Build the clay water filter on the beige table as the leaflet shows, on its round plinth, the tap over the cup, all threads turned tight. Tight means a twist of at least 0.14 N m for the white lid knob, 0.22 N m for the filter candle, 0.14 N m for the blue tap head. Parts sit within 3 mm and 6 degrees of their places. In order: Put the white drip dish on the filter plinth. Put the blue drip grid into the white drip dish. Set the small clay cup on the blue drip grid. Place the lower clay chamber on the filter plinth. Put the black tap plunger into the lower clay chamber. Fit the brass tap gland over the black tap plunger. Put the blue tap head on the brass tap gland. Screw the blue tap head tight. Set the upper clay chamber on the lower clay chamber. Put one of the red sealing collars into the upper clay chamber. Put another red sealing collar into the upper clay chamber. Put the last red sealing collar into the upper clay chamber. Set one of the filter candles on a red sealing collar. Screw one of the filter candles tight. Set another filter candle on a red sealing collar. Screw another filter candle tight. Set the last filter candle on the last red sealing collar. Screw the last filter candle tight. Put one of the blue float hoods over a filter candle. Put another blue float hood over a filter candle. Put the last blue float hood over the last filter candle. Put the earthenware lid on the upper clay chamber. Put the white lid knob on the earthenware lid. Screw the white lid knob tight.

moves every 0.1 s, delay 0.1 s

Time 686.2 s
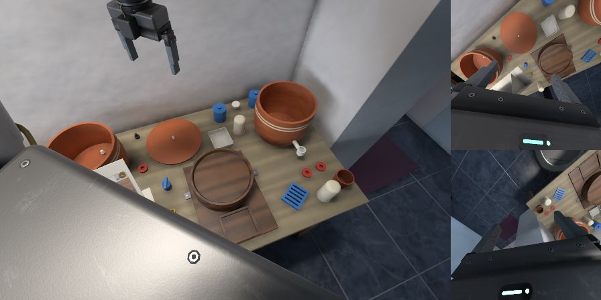C557 R616565291500600500401500511110e632489231 L459583362500600500591500458110e406498332 E526557

R498500501 L497500500 B500500490
R497500502
hold
L499500500
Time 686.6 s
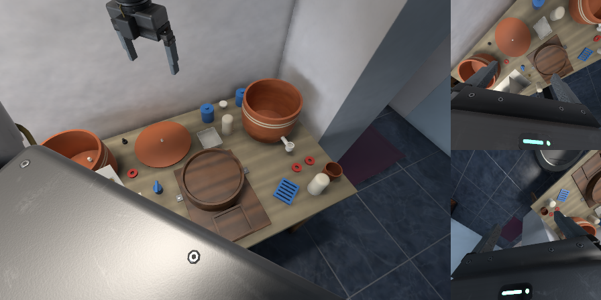C557 R616565291500600500401500511110e632489231 L459583362500600500591500458110e406498332 E526557

hold
R502500499
hold
hold
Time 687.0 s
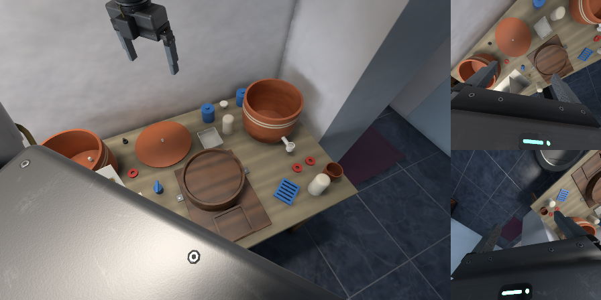C557 R616565291500600500401500511110e632489231 L459583362500600500591500458110e406498332 E526557

hold
B495500500
B482500500
B466500500
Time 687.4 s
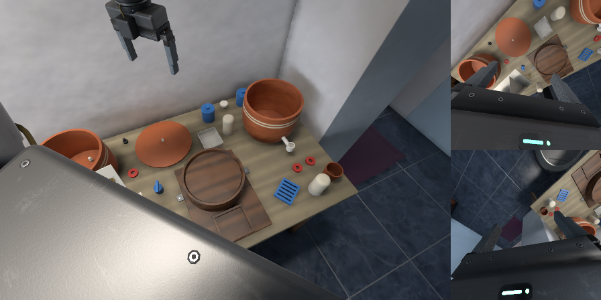C558 R616565291500600500401500511110e632489231 L459583361500600500591500458110e406498331 E526557

B456500500
B452500500
B456500500
B468500500
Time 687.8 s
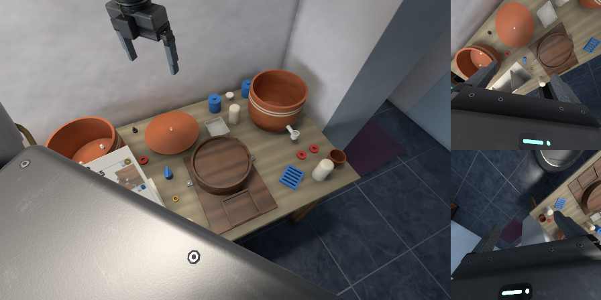C557 R616565291500600500401500511110e632489232 L459583362500600500591500458110e406498333 E526557

B485500500
hold
hold
hold
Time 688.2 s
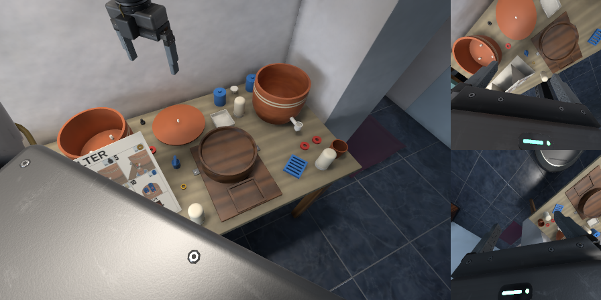C557 R616565291500600500401500511110e632489232 L459583362500600500591500458110e406498333 E526557

hold
hold
hold
hold
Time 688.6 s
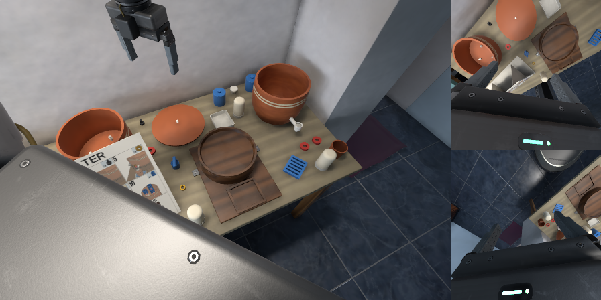C557 R616565291500600500401500511110e632489232 L459583362500600500591500458110e406498333 E526557

hold
hold
hold
hold
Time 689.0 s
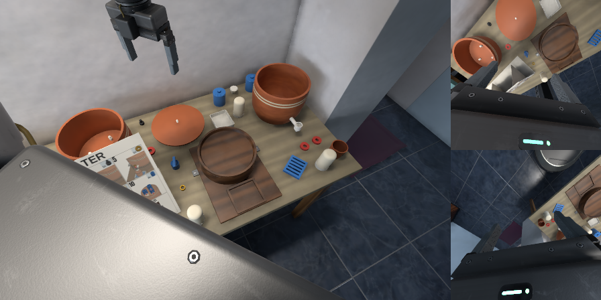C558 R616565291500600500401500511110e632489231 L459583362500600500591500458110e406498332 E526557

hold
L498499501
L496498501500499500500
L493497501501498499500
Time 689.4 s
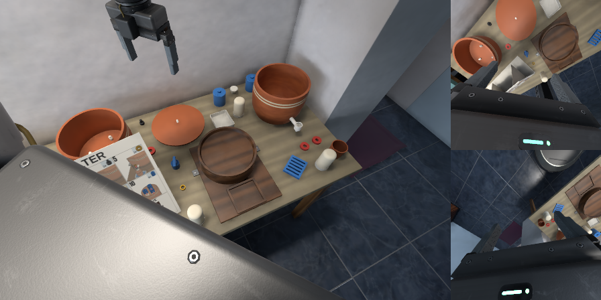C558 R616565291500600500401500511110e632489231 L458583362500600500591500458110e406498332 E526557

L490496501501498499500e491498493
L487495502501497499500e489496490
L485494502501496498500e487496488
L483494502501496498500e484498487
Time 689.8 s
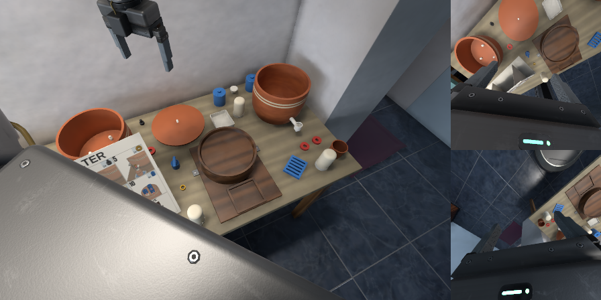C557 R616565291500600500401500511110e632489231 L455582362501600501592499460110e403498330 E526557

L481494502501496498500e482499486
L479494501502495497500e480500484
L477494500502495496500e478501482
L476495499501495496500e477502481
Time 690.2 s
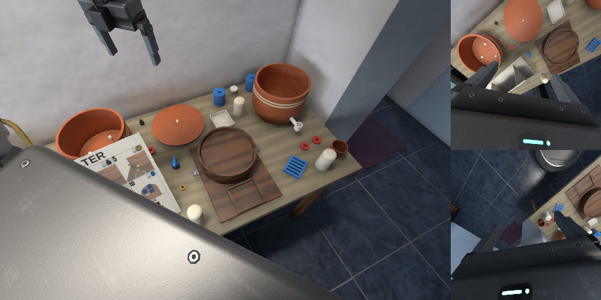C558 R616565291500600500401500511110e632489231 L447579363505600503594496466110e395497324 E526557

L476496499501495495500e476505481
L476498498501494494500e475507480
L477499497501494494500e474510479
L478501495500495493500e474513479
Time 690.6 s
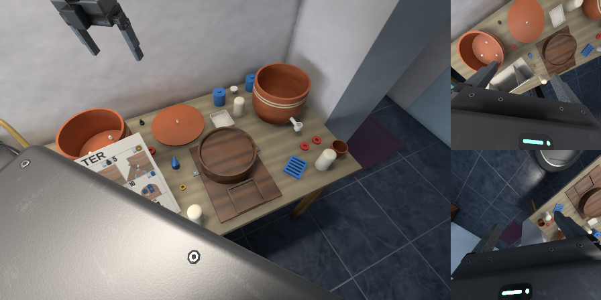C558 R616565291500600500401500511110e632489231 L438578363512599505596490473110e385499316 E526557

L480503494500495492500e473516479
L483506493499496491500e473518480
L486508493499497490500e474522481
L490510493499498489500e476525483
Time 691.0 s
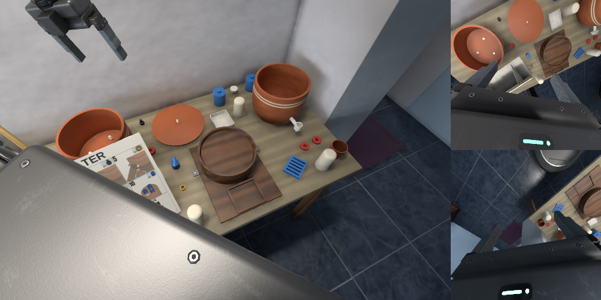C557 R616565291500600500401500511110e632489231 L430579360523597507596479479110e375506307 E526557

L494512492499498489500e478529485
L500514492499499488500e480531488
L505515492499501488500
L510515493499503487500
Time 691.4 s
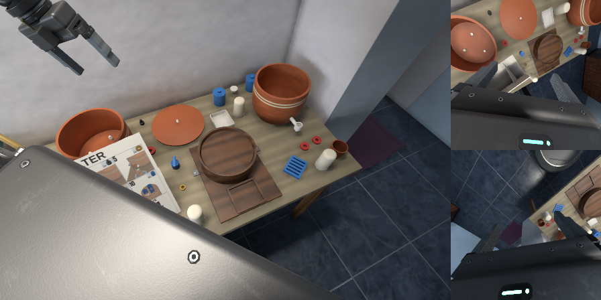C558 R616565291500600500401500511110e632489231 L427583357538592506592464482110e365517301 E526557

L515515494499504487500e489536499
L521514494499506487500e492537503
L526513494499507487500e496536507
L531511494499509488500e498535512
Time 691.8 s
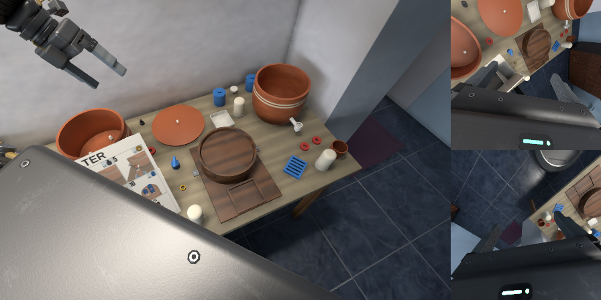C557 R616565291500600500401500511110e632489231 L433589355554584503582448478110e361531300 E526557

L534508494500510488500e503532515
L537506494500511489500e506529519
L540503494501512490500e510526522
L541500493501513491500e513523523
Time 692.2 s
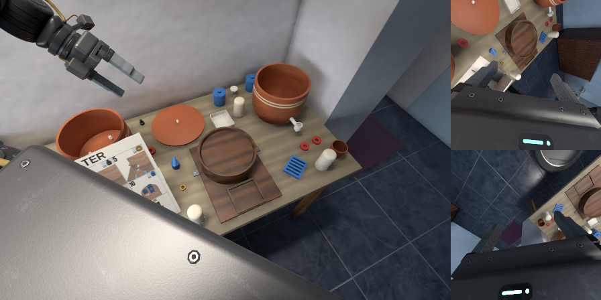C557 R616565291500600500401500511110e632489231 L446593352567574494569435468110e361544306 E526557

L541498493502514491500e514518525
L539497493502514493500e517511526
L537497494502512496500e519505528
L535498497501510499500e522500530
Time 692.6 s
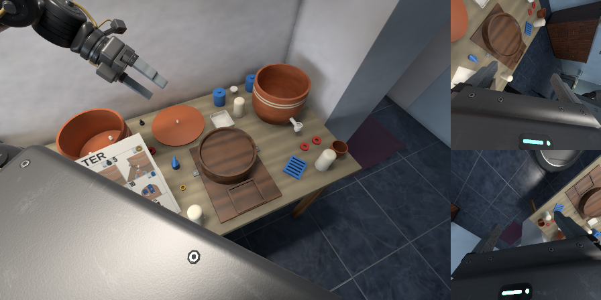C558 R616566291500600500401500511110e632489231 L462593350573566483554429455110e367552316 E526557

L531500501501508503500e526496531
L527502504501507506500e529490531
L523503504501506508500e529485529
L517503504501504510500e526480525
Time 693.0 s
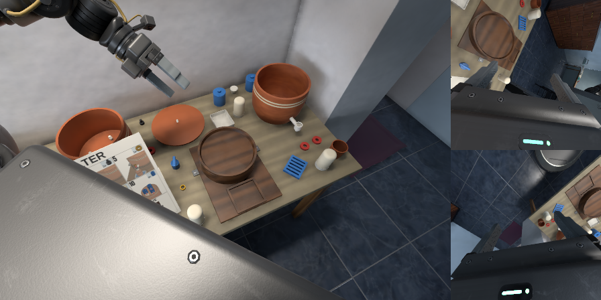C558 R616565291500600500401500511110e632488231 L475593350568568475549431447110e377550329 E526557

L512503504502503512500e526477522
L506502506503503513500e525472518
L502501507504502514500e523468514
L498500509505501514500e521467510
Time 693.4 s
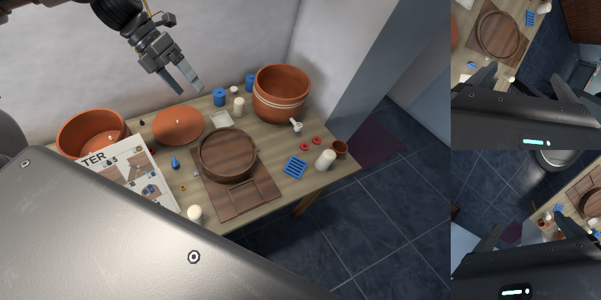C557 R616566291500600500401500511110e632489231 L480594352556578473556440443110e387542338 E526557

L494498511506500514500e521467507
L491496512506499514500e520467505
L488494513506498514500e518467502
L486492514507498513500e516467499
